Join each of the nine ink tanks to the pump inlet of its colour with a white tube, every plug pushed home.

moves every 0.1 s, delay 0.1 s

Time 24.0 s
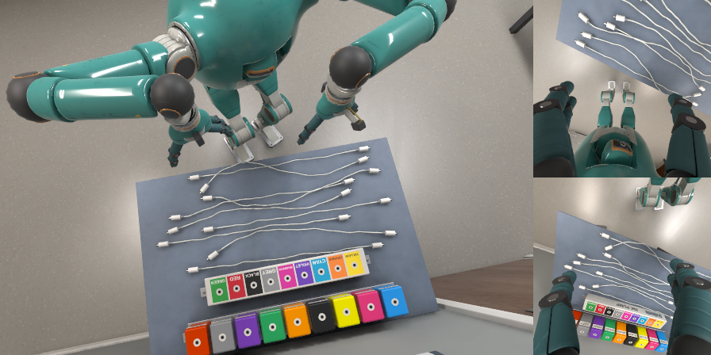C575 R460682318500600500583500555126t500425646i512574647m488574647e388642329 L536685333499600500417499444126t500575645i512426647m488426647e587644384

hold
R500497500 L500497500
R500489501e499489503 L499489501e499497498
R499480501499500499500e498477507 L499479501499500499500e497492498
R499473501e498468511 L499472501e496484500
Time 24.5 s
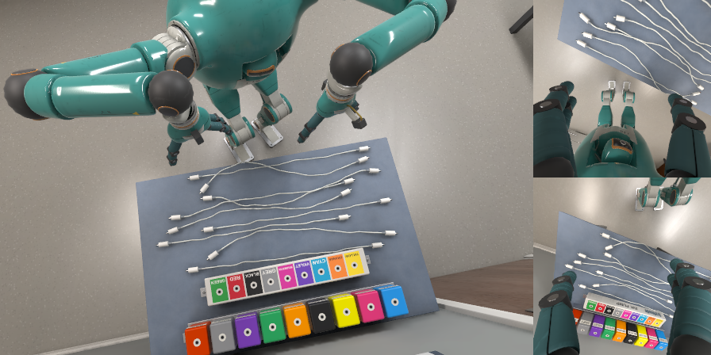C575 R460678318500600500583500556126t500425646i512574647m488574647e388640329 L536681333499600499417499444126t500575645i512426647m488426647e587644384

R500474501e499466512 L500473501e495482501
R500476501e500466512 L500475500e495481502
R500479500e499467512 L500479500e495481504
R500480499e500466512 L500481500e495482505
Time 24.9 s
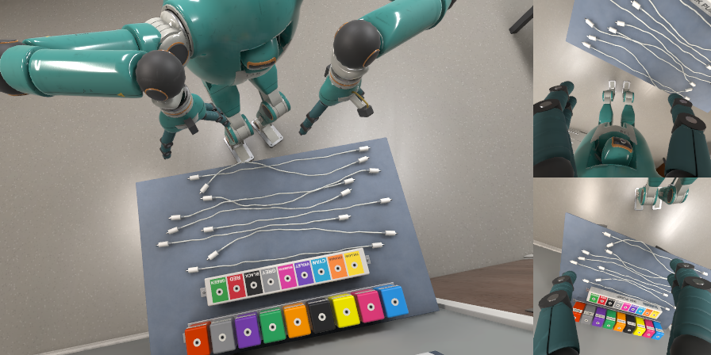C575 R459667318501600499583500556126t500425646i512574647m488574647e388626334 L536670333500600499417499444126t500575645i512426647m488426647e585636384

R501485499e501465512 L500487499e496484505
R502495499501500501500e503471509 L501496498501500501500e497492504
R501502498 L501504498
R501503498
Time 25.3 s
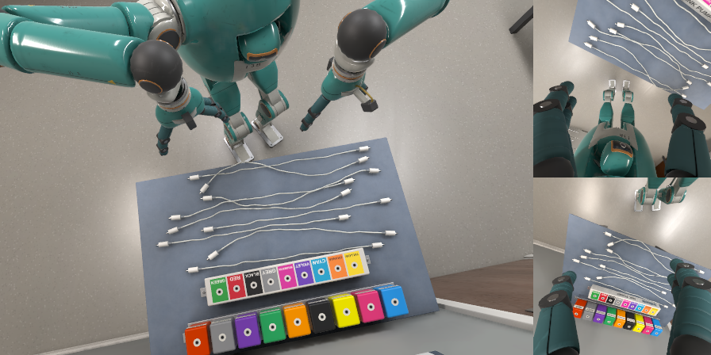C575 R459663318500600500583500555126t500425646i512574647m488574647e388612339 L536665333499600500417499444126t500575645i512426647m488426647e583629386

hold
hold
hold
B502500495
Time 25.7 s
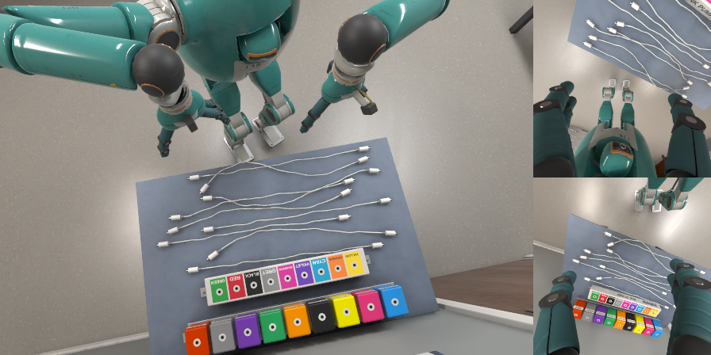C575 R460663318500600500583500555126t500425646i512574647m488574647e389611339 L536666333499600500417499444126t500575645i512426647m488426647e583630386

B506499483
B513497467
B519496452
B523495441
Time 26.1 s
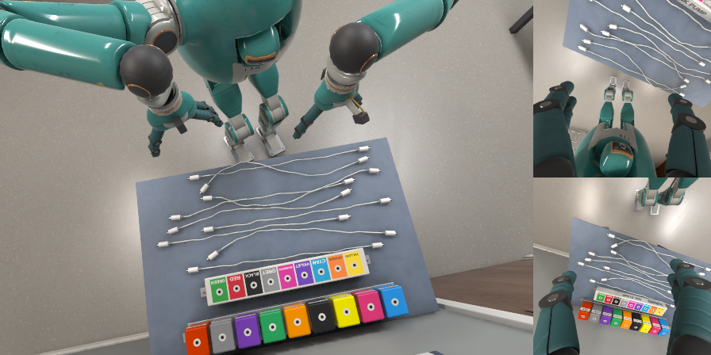C575 R454663316500600500587500550126t500425646i512574647m488574647e385611341 L531666326499600499414499449126t500575645i512426647m488426647e582630378

B526494433
B527493430
B526493431
R499500500 B523494438
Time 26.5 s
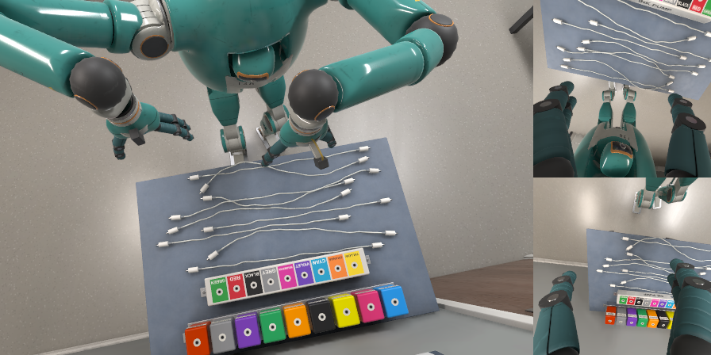C575 R436663312500600500595500532126t500425646i512574647m488574647e374611350 L514666306499600500405499468126t500575645i512426647m488426647e574630349

B520496448
B515497461
L501499501 B509498477
hold
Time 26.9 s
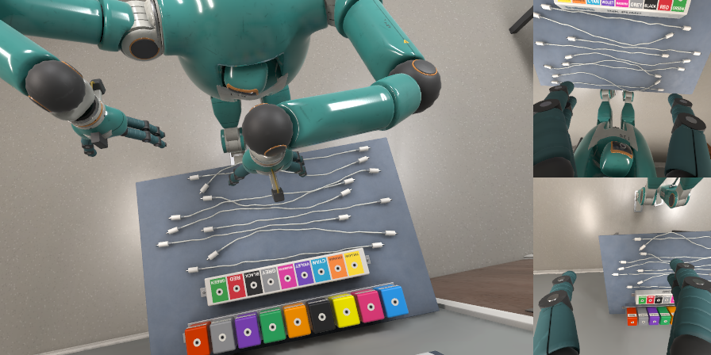C575 R423663311500600500598500518126t500425646i512574647m488574647e366612359 L499666295499600500402499481126t500575645i512426647m488426647e564630326

hold
hold
hold
hold
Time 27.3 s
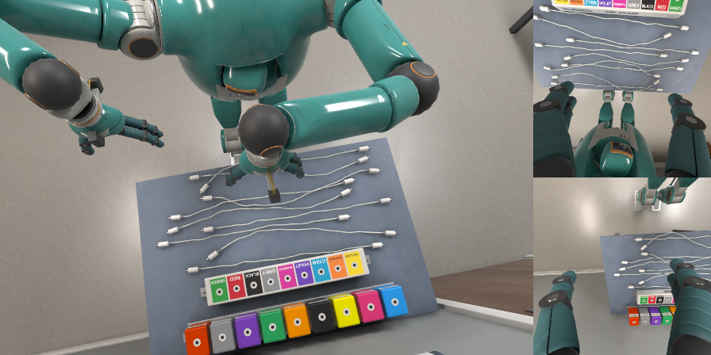C575 R422663312500600500598500517126t500425646i512574647m488574647e366612360 L498666295499600500402499482126t500575645i512426647m488426647e563630324

R499502499500501500500t500502500i500498500m500498500 L501502499501499502500t500497500i500503500m500503500
R498503499t500511500i500489500m500489500 L503503499503497504500t500489500i500511500m500511500e507499502
R496504498500503499500t500512500i500488500m500488500 L505505497505495506500t500488500i500512500m500512500e512499504
R495506497499504498500t500510499i500489499m500489499 L506506496506493508500t500490500i500511500m500511500e514504503
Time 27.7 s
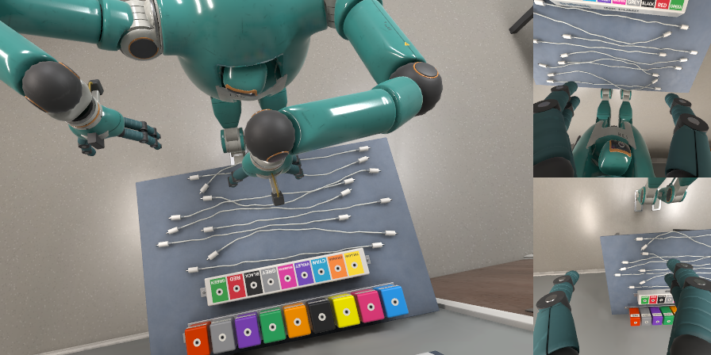C575 R422664311500600500599500516117t500432646i512566647m488566647e365612360 L499667294495600503402496479117t500568646i512433647m488433647e564630325

R493509495499505498500t500507499i500490499m500490499 L507509495507491510500t500492500i500511500m500511500e518513502
R492510494499506499500t500506500i500489500m500489500 L509510494508489512500t500494500i500511500m500511500e522517503
R492510495500506499500t500506500i500488500m500488500 L510512495508488513500t500494500i500511500m500511500
R493510495500506498500t500506500i500487500m500487500 L510511495508488513500t500494500i500511500m500511500
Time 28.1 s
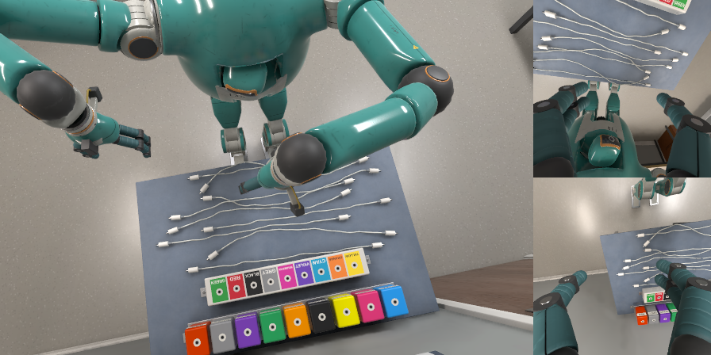C575 R419668309503600499600497508094t500442646i512553647m488553647e362617359 L502671292479597511408484464094t500558646i512447647m488447647e572635326

R493510494499506498500t500508500i500488500m500488500 L509511495507487513500t500493500i500511500m500511500
R492511494499506498500t500508500i500488500m500488500 L509512495507487513500t500492500i500511500m500511500
R492511495499506498500t500509500i500488500m500488500 L510512495506487513500t500492500i500512500m500512500
R493511494499506499500t500509500i500488500m500488500 L510511495506487513500t500491500i500512500m500512500
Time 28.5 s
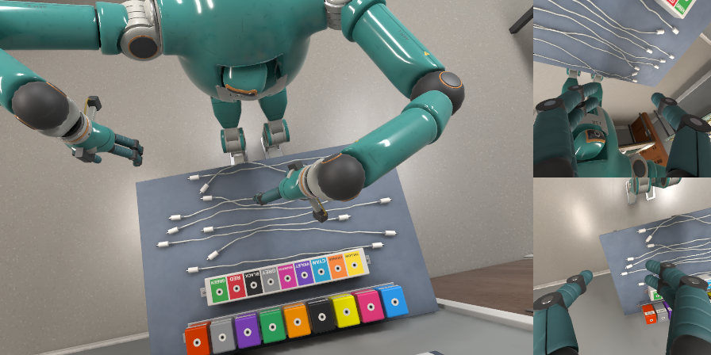C575 R416672307506600498600494499071t500451646i512538647m488538647e357625357 L506676290458590515421472446072t500549646i512460647m488460647e582643329

R493511494500506499500t500509500i500488500m500488500 L509511496506486513500t500491500i500512500m500512500
R493511494500506499500t500509500i500488500m500488500 L509512496505486513500t500491500i500512500m500512500
R494511494500506498500t500512500i500494500m500494500 L510512496505486512500t500489500i500511500m500511500
R494511494500506498500t500512500i500495500m500495500 L510511496505486512500t500488500i500506500m500506500
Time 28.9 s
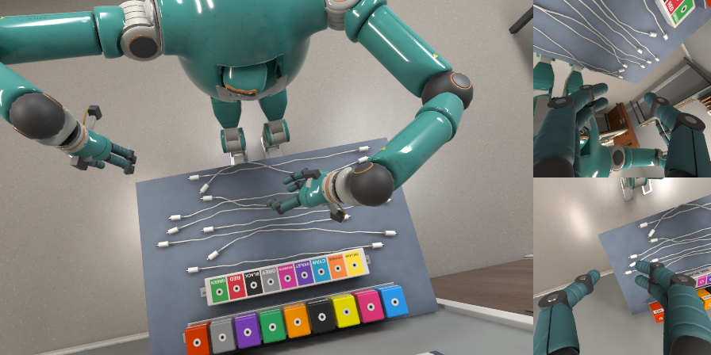C575 R413677304508600497599492490046t500462646i512524647m488524647e354636354 L509681288439579511440464429048t500539646i512474647m488474647e592652334

R494511493499506498500t500512500i500496500m500496500 L509511495505486513500t500487500i500504500m500504500
R494510492499506499500t500509500i500499500m500499500 L509512496505486513500
R495511492500506499500t500504499i500495499m500495499 L510512496505486512500t500495498i500506498m500506498
R496511492500506498500t500503500i500499500m500499500 L510511496504486512500t500496500i500501500m500501500
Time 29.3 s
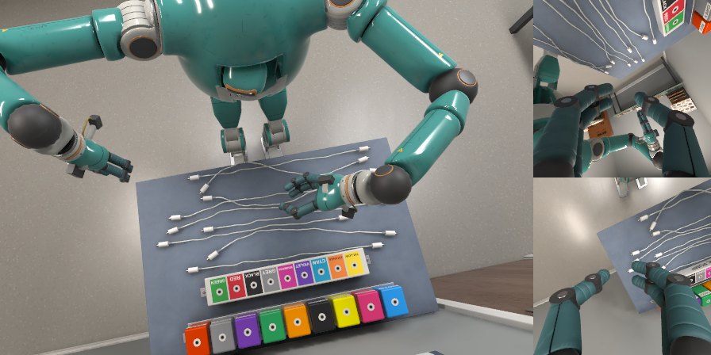C575 R410682301510599495598489481029t500475646i512521647m488521647e352644352 L513685286425566502464461416029t500525646i512479647m488479647e601660342

R496511492500506498500t500504499i500497499m500497499 L509512496504486512500t500494498i500504499m500504499
R496510492500506499500t500511497i500493498m500493498 L509512496505486512500t500489497i500506498m500506498
R497510491499506499500t500501500i500499500m500499500 L509511496505485512500t500499500i500499500m500499500
R498510491499506498500t500505499i500497499m500497499 L509511496505485512500
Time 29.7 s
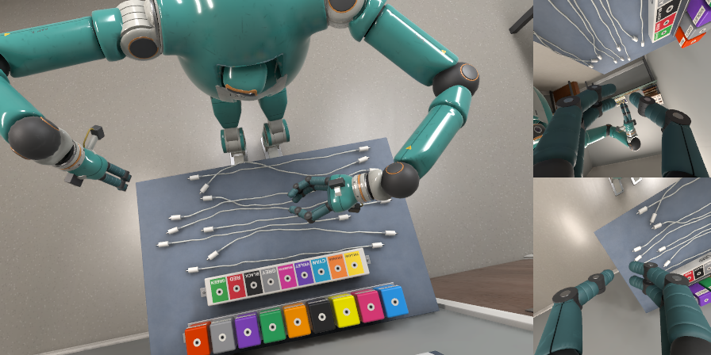C575 R409686298512599494595487472017t500482644i512516645m488516645e351648352 L517690285415552489489462408015t500517644i512485645m488485645e608668351

R498511491500506498500t500497502i500504502m500504502 L509511496505485512500
R499511490500506498500i500504501m500504501 L509511496505486512500
R500510490500506499500 L510511496505486512500
R501509490500506499500 L510512497506485512500
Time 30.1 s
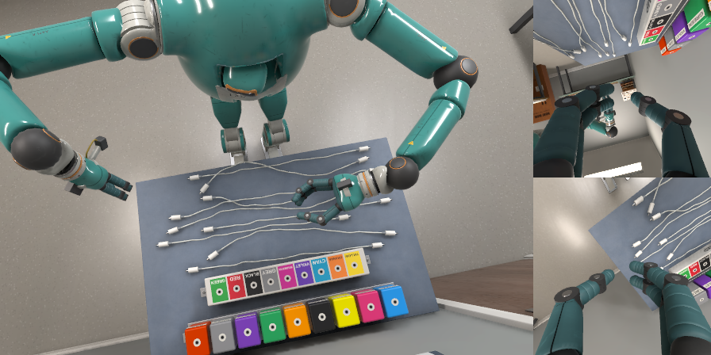C575 R408691294514599493592484464021t500480645i512519646m488519646e351649352 L521694283411538473516470406023t500521645i512481646m488481646e613674359

R501509489500507498500 L509511497506485511500
R501509489500507498500 L509511496506486511500
R501509489500506498500 L509511496506486511500
R503509489500506498500 L509510496507485511500
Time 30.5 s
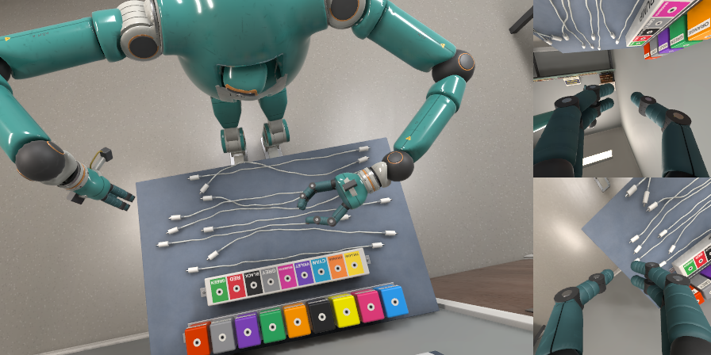C575 R409695289516598492588482455023t500480646i512520647m488520647e352648350 L525699281414526456540482410023t500521645i512481646m488481646e616680367

R503509489500506499500 L509510496507485511500
R504508489500506499500e503508490 L509510496507486511500
R504508490501506499500 L510510496508486510500
R504507490501506498500 L510509496508486510500
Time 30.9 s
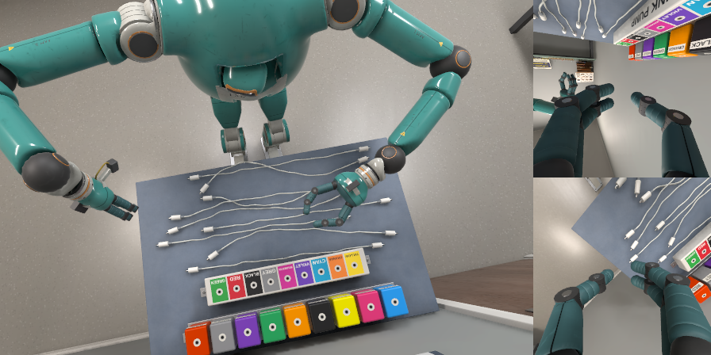C575 R410699284517598491583481448023t500480646i512520647m488520647e353652347 L529703279421518441560500420023t500521645i512481646m488481646e617684373

R505507489500506498500 L510509496508485510500
R505508489500507499500 L509510497509485510500
R506507489501507499500 L510509496510486509500
R506507489501506499500 L511508496510486509500
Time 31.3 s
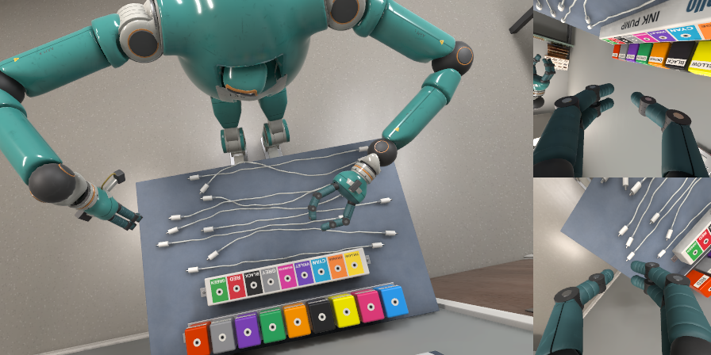C575 R413702280518598491577480440023t500480646i512520647m488520647e354657343 L534706277433515427575519436023t500521645i512481646m488481646e618683376

R506507489501506499500 L510508496510486508500
R506506489501506500500 L510508496510486508500
R507506489501506500500 L510507495511486508500
R508506489501506500500 L511507496511486508500
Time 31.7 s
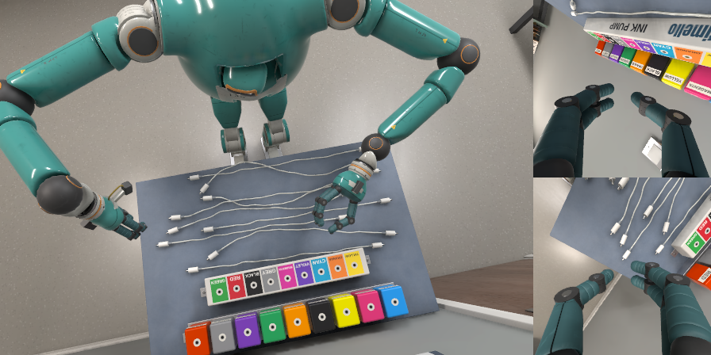C575 R415705275518598491571481433023t500480646i512520647m488520647e357662337 L538710275448519417582537457023t500521645i512481646m488481646e619678375

R507506489502506500500 L511506496511486507500
R507506490502506500500 L511507496512486507500
R507506490502506500500 L511506495512487506500
R508506490502506500500 L511506496512487506500
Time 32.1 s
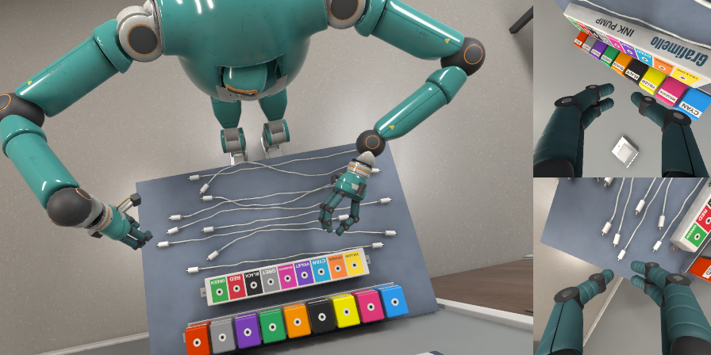C575 R419708271517598492565483426023t500480646i512520647m488520647e361666332 L544713273463529412584552482023t500521645i512481646m488481646e619674372

R508506489502506501500 L511505496512486506500
R509505489502506501500 L511505495513486506500
R508505490502506501500 L510504495513487505500
R508505490502506502500 L511505495513487505500
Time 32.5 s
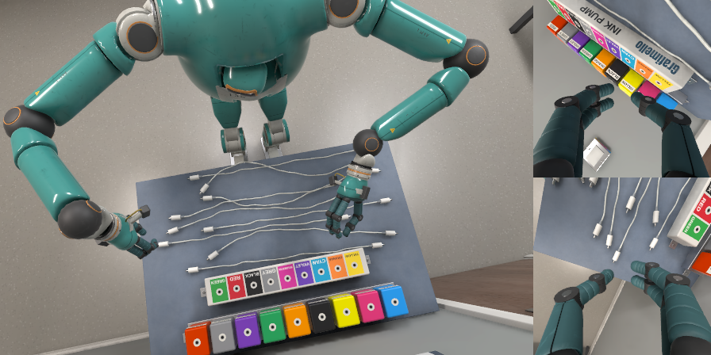C575 R422710266515599494558486420023t500480646i512520647m488520647e366670326 L549715271477542412579560508023t500521645i512481646m488481646e618670368

R509505489502505502500 L511504495513487505500
R509505489502505502500 L512504495514486504500
R509506490502506502500 L512504495514486504500
R509506490502506502500 L512503495513487504500
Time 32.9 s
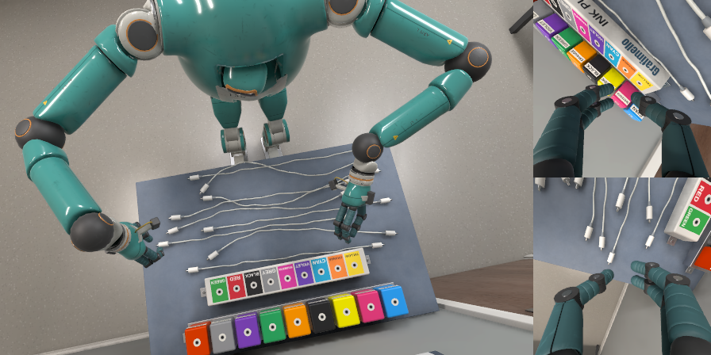C575 R426712262512599496552490415023t500480646i512520647m488520647e372672321 L554718269491558419571561536023t500521645i512481646m488481646e616666363

R509505490502505502500 L512503495513487504500
R509505490502505502500 L512503495514487504500
R509506490502506502500 L512503494514487504500
R508506491502506502500 L512502494513488503500
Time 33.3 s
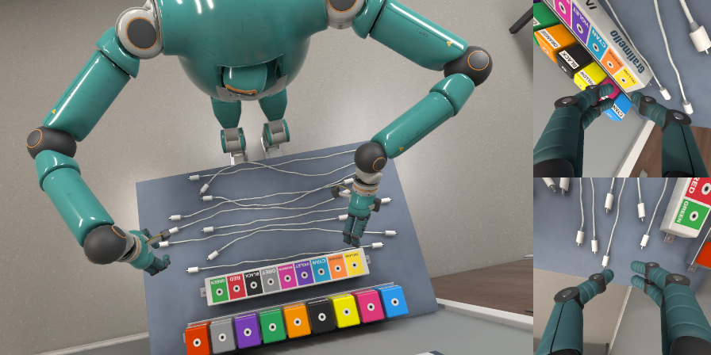C575 R430715258509600499545495411023t500480646i512520647m488520647e378673316 L560720267501572431557556560023t500521645i512481646m488481646e613663357

R505503495 L507501497508492502500
R502501498
hold
hold
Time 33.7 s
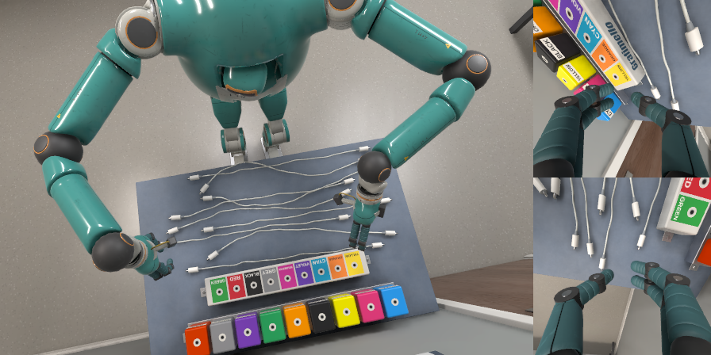C575 R432716256507600500542497409023t500480646i512520647m488520647e382674313 L562720266506579439550551570023t500521645i512481646m488481646e611662354

R504502496501502501500 L506502497506495501500
R508505493502505502500 L511503495512489503500
R510507491502506502500 L513503494514487504500e489493485
R509507491501506502500 L513503494514487504500
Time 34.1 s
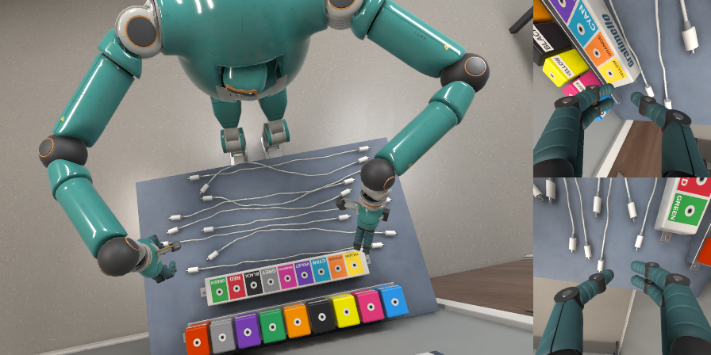C575 R434717254506600501537499407023t500480646i512520647m488520647e384675311 L565721265509585449541544580023t500521645i512481646m488481646e609661351

R509507491501506502500 L513502494514487503500
R510507492501506503500 L513503495514488504500
R510507492501506503500 L513504494514488504500
R510508493500505502500 L513504494514488505500
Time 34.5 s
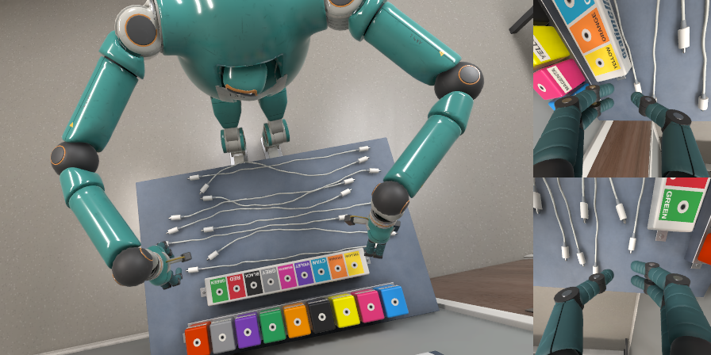C575 R438720250502600503529502404023t500480646i512520647m488520647e391676308 L571723264511595470522527594023t500521645i512481646m488481646e604660345

R509509493500505502500 L513505494514488505500
R509509494500506503500 L513506495514489505500
R510509495500505503500 L511509496513490504500
R510509495499504502500 L509510497511492504500
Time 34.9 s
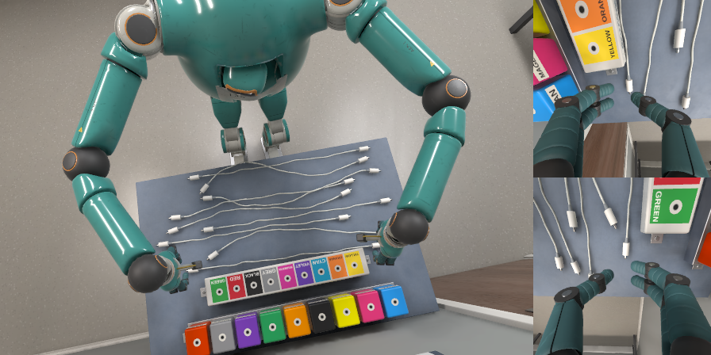C575 R442724248498600503521503402023t500480646i512520647m488520647e397677305 L577726262507599492504508600023t500521645i512481646m488481646e597661338

R509508496499503501500 L506510499508494503500
R507507497500502501500 L504509500505496502500
R505505497 L503507500
R503504498 L502506501
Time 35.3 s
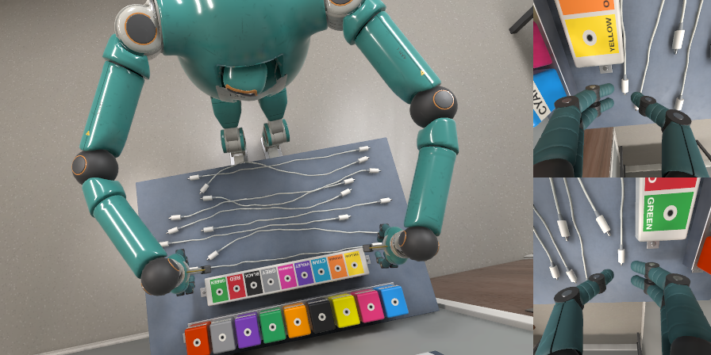C575 R445727246496600503517503402023t500480646i512520647m488520647e402678304 L579730262502600503496497600023t500521645i512481646m488481646e591664333

hold
hold
R500500500
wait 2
R501503501 L500503500
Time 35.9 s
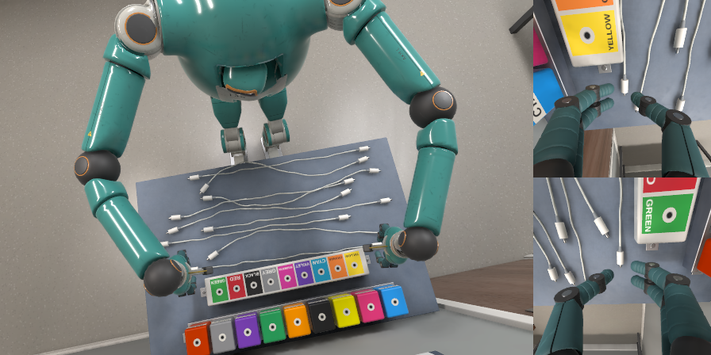C575 R446728246496600503517503402023t500480646i512520647m488520647e403678303 L579731262503600503496497600023t500521645i512481646m488481646e591665333

R502508502500499500500 L500506502500501500500
R504515503 L500511503
R504520503500498500500 L500515503501502500500
R503524502500497500500 L500520502
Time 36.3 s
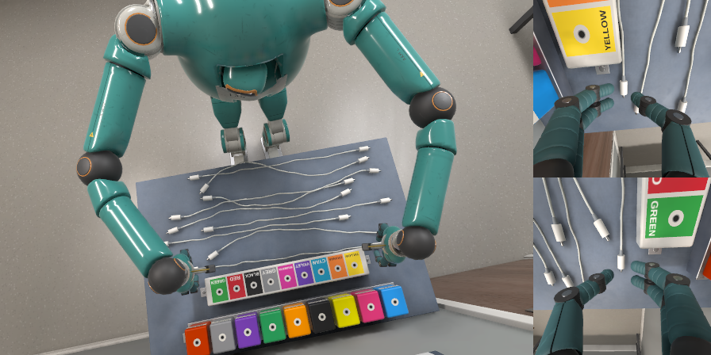C575 R447733247496600503518503402023t500480646i512520647m488520647e403680304 L579734263503600503497497600023t500521645i512481646m488481646e591666334

R501526501 L500521501500502500500
R500524501500498500500 L500520501
R500518500 L500517500500501499500
R500512500 L500512500
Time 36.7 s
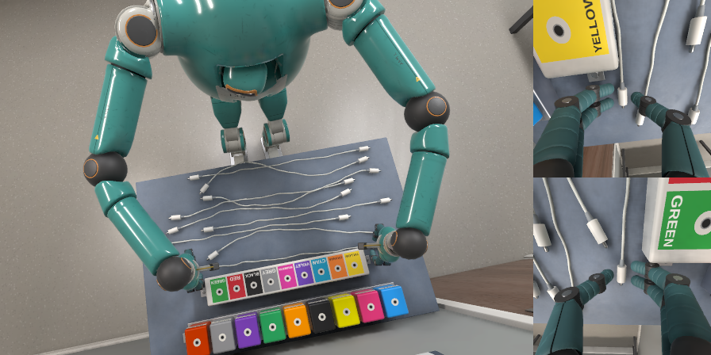C575 R448743247496600503522503402023t500480646i512520647m488520647e404685305 L579743264503600504500496600023t500521645i512481646m488481646e590670334

R500508500 L500508500
L500504500
hold
hold
Rt500505500i500496500m500495500 L500501501t500496500i500504500m500504500
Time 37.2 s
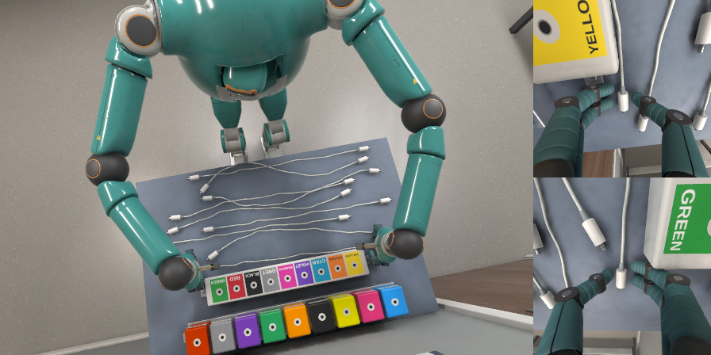C575 R448745247496600502522503402023t500480646i512520646m488520647e404686305 L579746264504600504500496600023t500521645i512481646m488481646e589672333

L500501502
R500502501t500506500m500495500 L500502502t500496500m500504500
Rt500505500i500496501m500495500 Lt500496500i500504500m500504500
Rt500505500i500496501m500495500 Lt500496500i500503501m500504500
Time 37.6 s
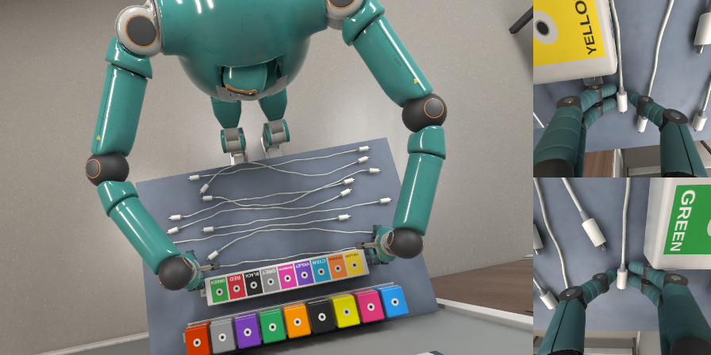C575 R448745247496600502522503402014t500485646i512517646m488515647e404686305 L579746264503600503500497600015t500517645i512484646m488485646e590672334

Rt500506500i500496500m500495500 Lt500496500i500503501m500504500
Rt500500499i500495500m500500499 Lt500501500i500504501m500502500
Ri500498500m500500499 Lt500501500i500504500m500499500
Rt500508496i500495498m500493497 Li500505500
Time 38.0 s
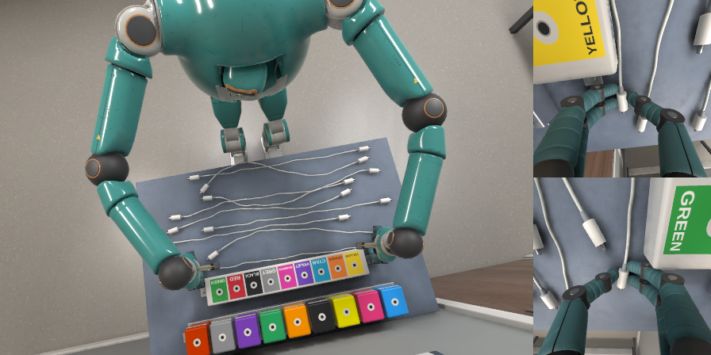C575 R448745247497600502522503402010t500487646i512514647m488514647e404686305 L579746264503600503500497600011t500515646i512487647m488487647e590672334

Rt500516494i500491497m500488496 Li500505500
Rt500521491i500487495m500484494
Rt500519491i500487495 Lt500497499i500501499m500503499
R500502500 Lt500489496i500505497m500508497
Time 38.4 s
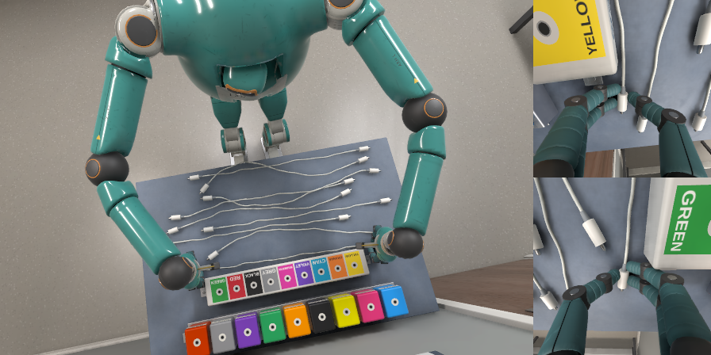C575 R448745247497600502522503402007t500490645i512513646m488514647e404686305 L579746264503600503500497600011t500516646i512490647m488486647e590672334

Lt500483492i500510495m500513495
Lt500483492i500512495m500513495
R500499500 L500497500m500514495
R500496500e498495499 L499491500500500500500e502492500
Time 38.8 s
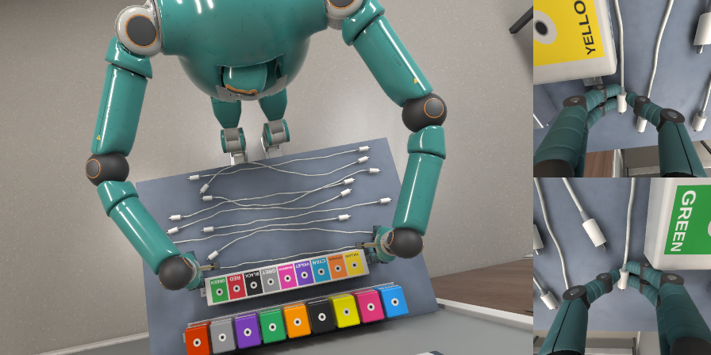C575 R448745247496600502522503402007t500490645i512513646m488514647e404686305 L579746264503600504500496600007t500513644i512490646m488487646e590672334

R501492501498501500500 L499483499499499502500i500512495e505488502
R501488501495502499500 L498477500498498503500
R501487502492504499500 L495473499497496505500
R502486502490506498500 L492469497496494508500
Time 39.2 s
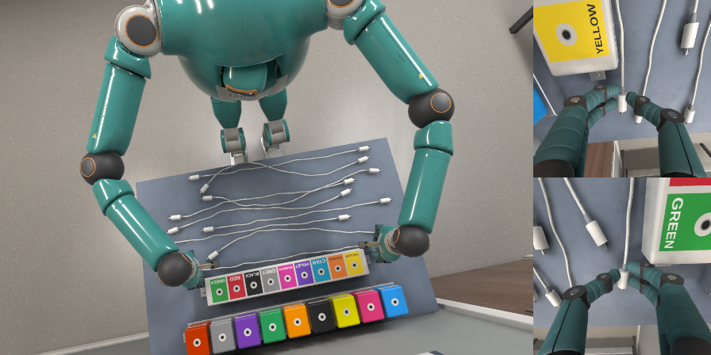C575 R448742247497600498520498402007t500490645i512513646m488514647e402685306 L578738264501600502498498600007t500513644i512491646m488488646e592669335

R502485502487506496500 L490468494495493510500
R501486502485506495500 L488470493493493511500
R501485502483506494500 L485472491492493511500
R501485502483505493500 L483474490491493511500
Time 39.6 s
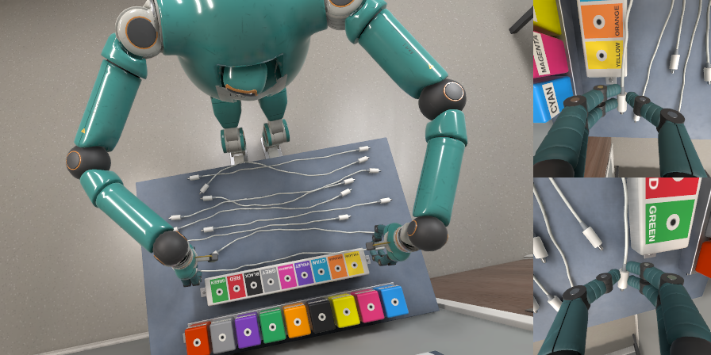C575 R449735247502597477510477403007t500490645i512513646m488514647e393685310 L573725261486599492488507599007t500513644i512491646m488488646e597664338

R501486502483503492500 L482474489491494511500
R501486502483502492500 L482475489490494511500e509495508
R501486502483502492500 L482475488490495511500
R501486501484501491500 L481476487490495511500
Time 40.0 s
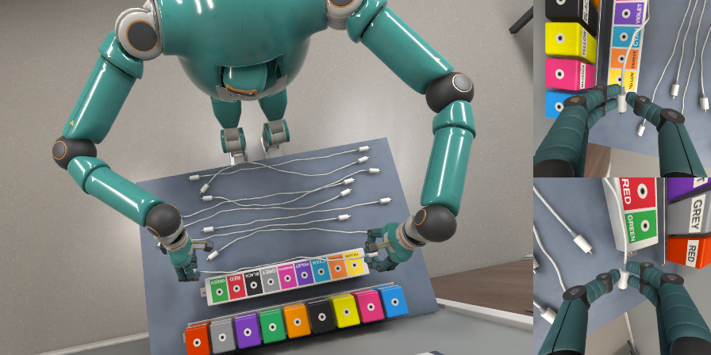C575 R450728248511588453501452412007t500490645i512513646m488514647e383687316 L565713255473593476476518595007t500513644i512491646m488488646e600663341

R501487500484500490500 L480478487490495511500
R500487500484500489500 L478479486489495511500
R500486500485499488500 L477481486489496511500
R500486500486498487500e483505521 L477483485490496511500
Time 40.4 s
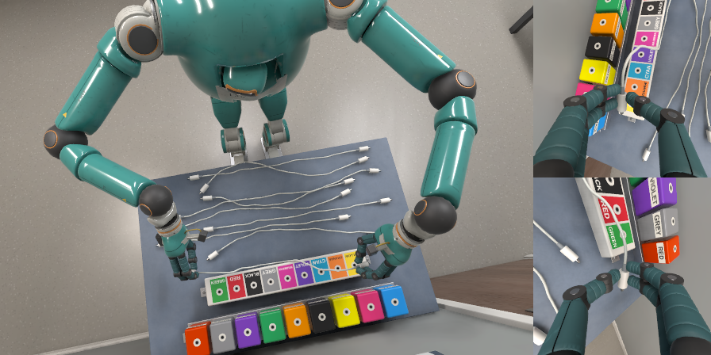C575 R450722247523571434492434426007t500490645i512513646m488514647e375690324 L556704249461583460466528590007t500513644i512491646m488488646e602663343

R501486499487497486500e484505521 L476484484490496512500
R501487498489497485500e487507521 L475486484489496512500
R501487498491497484500e489509520 L474488484489496511500
R501487498492496483500 L473489483490496511500
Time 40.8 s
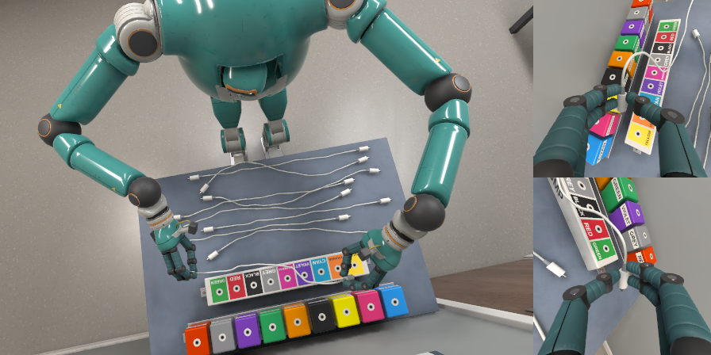C575 R451715246539552424479425438007t500490645i512513646m488514647e368692333 L545696242451568445456535583007t500513644i512491646m488488646e601666342

R502488496495496482500 L472493483490496512500
R503489494497496482500 L472492482490496512500
R505499494499496481500 L473494482490496512500e488513493
R506508494501495481500 L472496482490496513500e486514492
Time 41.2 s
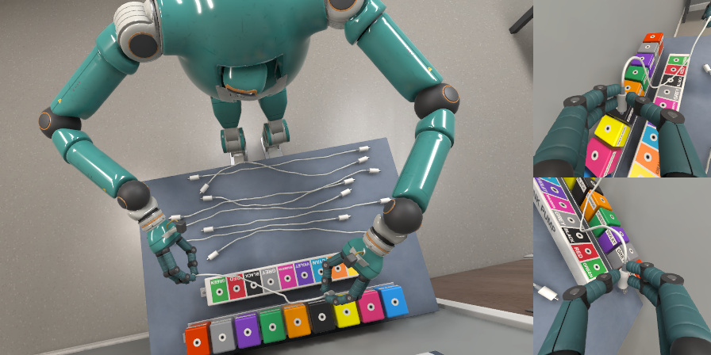C575 R452710245554535424463428441007t500490645i512513646m488514647e365695339 L533692234445550433445538574007t500513644i512491646m488488646e598672340

R506513494503495482500 L471498482491496513500
R506514494504496482500 L471500481492496513500
R506513494505497482500 L471500481492496513500
R507512493506497482500 L471502482492496513500
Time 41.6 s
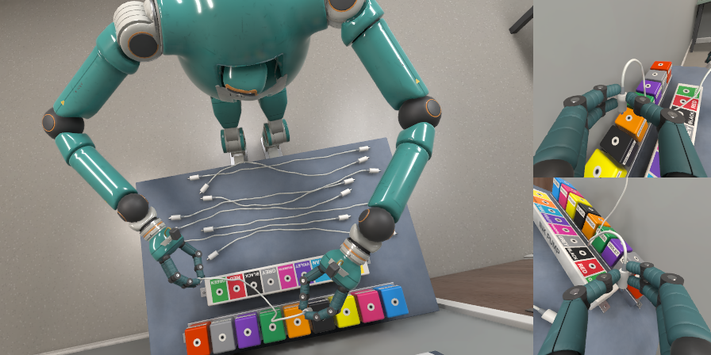C575 R455716242567522429449443435007t500490645i512513646m488514647e366697340 L521691225441530425434535566007t500513644i512491646m488488646e590679336

R507512492507497482500 L471504482493495514500
R507511491508498482500 L472508482495494514500
R507510491508498483500 L475515483497494514500
R508509492508498484500 L479521486498494514500
